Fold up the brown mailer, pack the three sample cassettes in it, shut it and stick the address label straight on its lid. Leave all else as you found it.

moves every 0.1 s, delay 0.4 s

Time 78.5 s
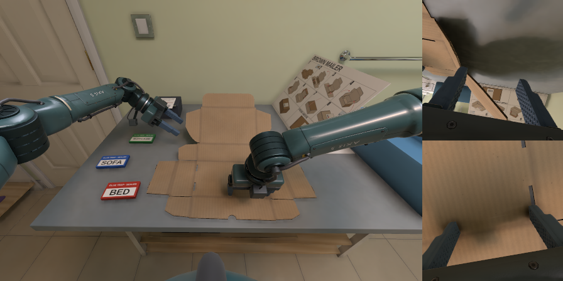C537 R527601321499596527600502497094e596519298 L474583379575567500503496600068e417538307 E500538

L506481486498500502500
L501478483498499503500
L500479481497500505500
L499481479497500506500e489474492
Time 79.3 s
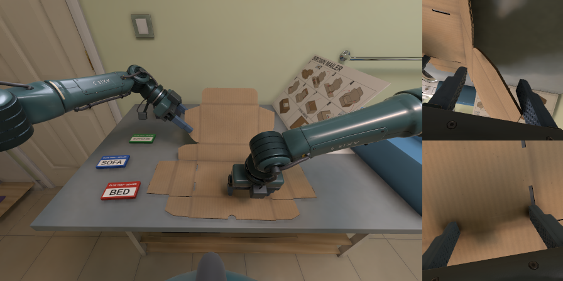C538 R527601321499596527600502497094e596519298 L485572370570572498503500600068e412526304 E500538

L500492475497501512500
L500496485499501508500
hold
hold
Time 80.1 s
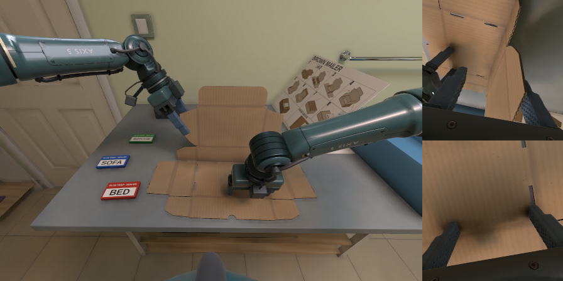C538 R527601321499596527600502497094e596519298 L485564352550587494503505600068e410512298 E500538

L500501502
hold
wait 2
L501502502500500500460
L501502504500500500460
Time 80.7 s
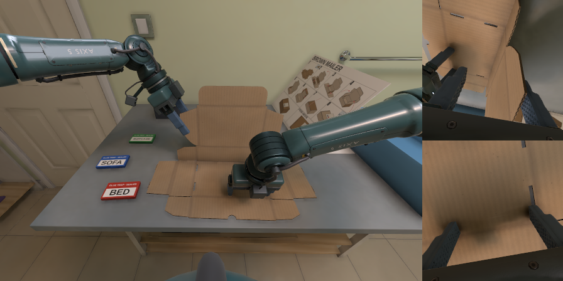C538 R527601321499596527600502497094e596519298 L485564352550586494503505600068e410512298 E500538

L500501505500500500460
L500500505500500500460
L500500505501500500460
L500501505501500500461
hold
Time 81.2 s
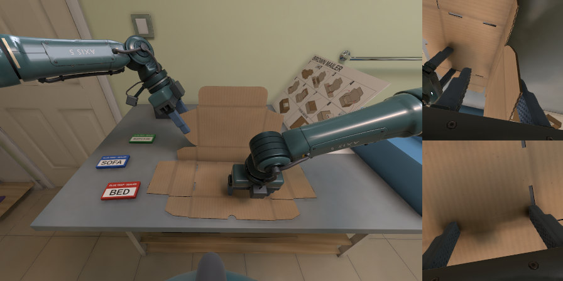C538 R527601321499596527600502497094e596519298 L485564353550586494503505600048e411512299 E500538

L500501500501500500500
L500503487505500500500
L499506474509500500500e476488481
L499512468509500500500
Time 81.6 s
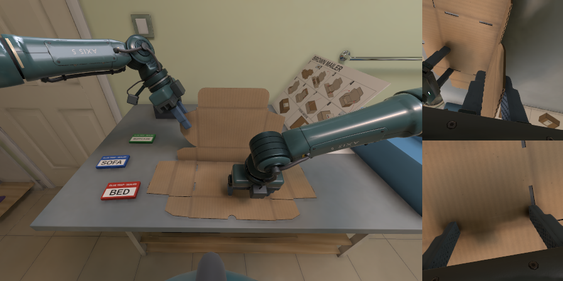C538 R527601321499596527600502497094e596519298 L485564355550587495503504600012e411513299 E500538

L499517470507500500500
L499521476505501500500
L499522482502501500500
L499522487501501500500
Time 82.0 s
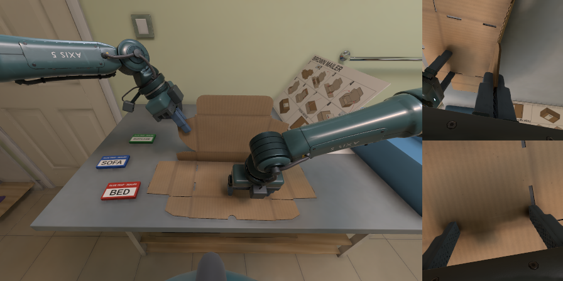C537 R527601321499596527600502497094e596519298 L485566346550586507502491600002e403509292 E500538

L500524488500501500500
L500523492
L500519497
L500509504492501501500
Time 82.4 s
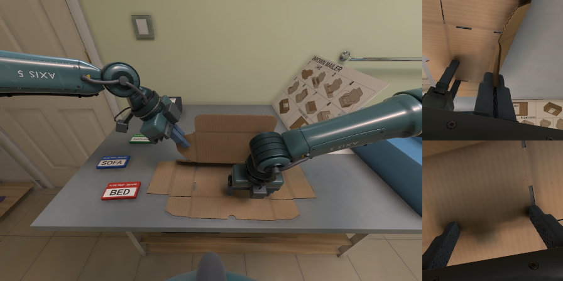C537 R527602321499596527600502497094e596519299 L485570338551585517502479598002e397507287 E500538

L500498511
L501490519e509500508
L501486525500500500500e510497507
L501490529505500500500
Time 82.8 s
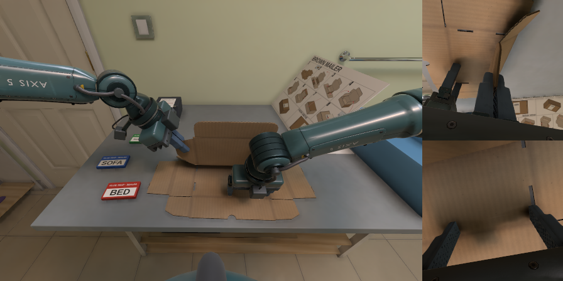C537 R527601321499596527600502497094e596519299 L485571337551584518502478597002e396507287 E500538

L501496531506500500500
L500501528498500500500
L500504523489500501500
L500505520485499501500
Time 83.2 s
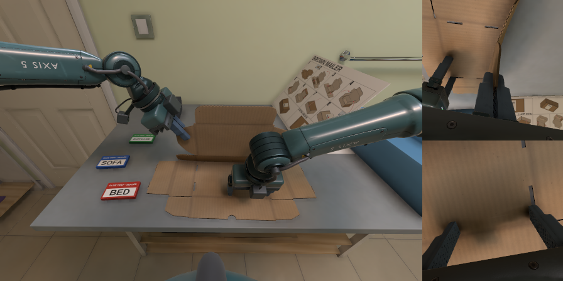C537 R527601321499596527600502497094e596519298 L485565346551584518503478597002e400507289 E500538

L500505519484499501500
L500506519483500501500
L500506518483500501500
L500505517483500501500
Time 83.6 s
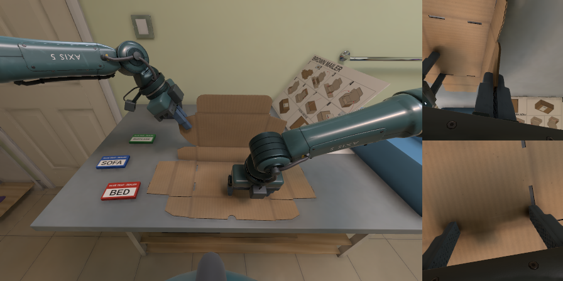C537 R527601321499596527600502497094e595519298 L485564355550586507503490599002e407511296 E500538

L500504516484500501500
L501503511490500501500
hold
hold
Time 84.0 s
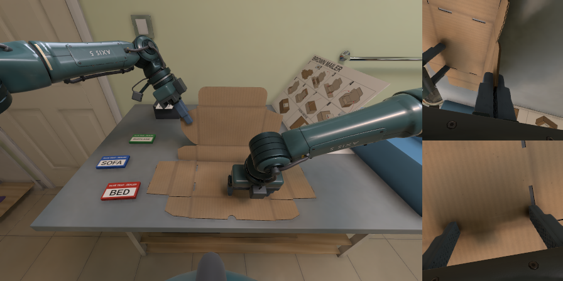C537 R527601321499596527600502497094e595519298 L485565362550585484504516599002e422518305 E500538

hold
L500501501500500501540
L500500501500500501540
L500500502500500501540
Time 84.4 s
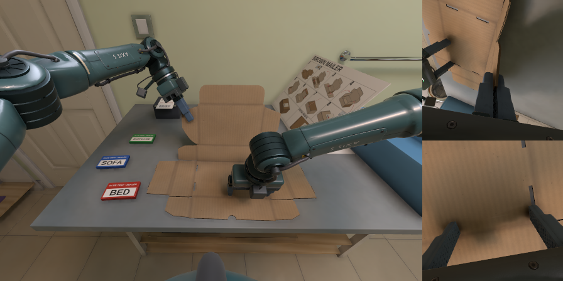C538 R527601321499596527600502497094e596519298 L486565365550584477503525597002e430522308 E500538

L500501502500500501540
hold
hold
hold
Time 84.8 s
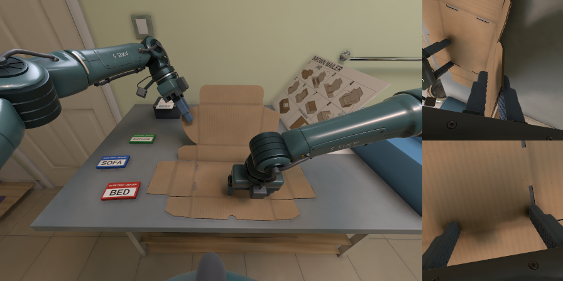C538 R527601321499596527600502497094e596519298 L486565365549584477503524597024e430521308 E500538

hold
hold
hold
L499501501500500499540
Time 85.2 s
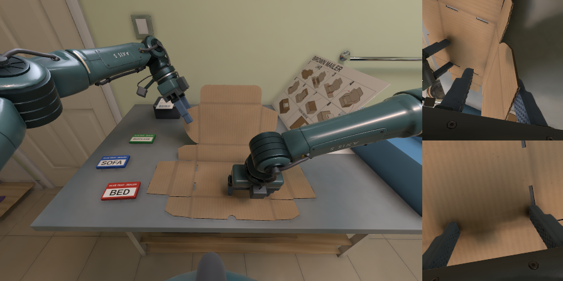C538 R527601321499596527600502497094e596519298 L486565365549584477503524597055e431521308 E500538

L499501501500499499540
L499501501500499499540
L500501502500500500540
L500501502500500500536
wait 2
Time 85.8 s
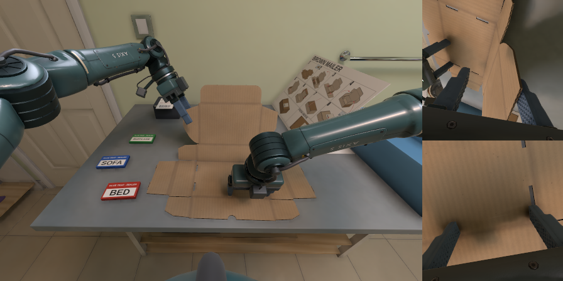C538 R527601321499596527600502497094e596519298 L485565365550584478503524597070e429521308 E500538

hold
R501499501499500499490 L486500504500501500460
R501488506497500500500 L473500506500501500460
R501486521492500500500 L468500506500500500460
